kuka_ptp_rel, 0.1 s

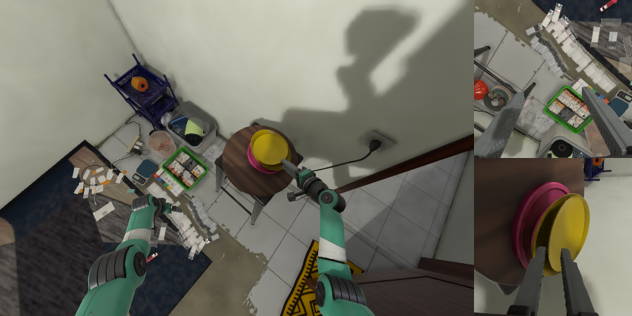R joints 17 11 75 43 -49 32, 485 -220 825, 73 31 -61, 56 24 79, 21. L joints 15 34 19 0 -53 -15, 353 294 672, 0 0 -100, 0 100 0, 80. Torso joints 319. Base. Camera 256 -5 1530, 36 -3 -93, -8 -100 0

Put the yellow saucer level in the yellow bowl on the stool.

R: PTP_REL {A1 1.66, A2 -3.66, A3 5.36, A4 0.46, A5 0.01, A6 0.95}
R: GRIP(53.5)
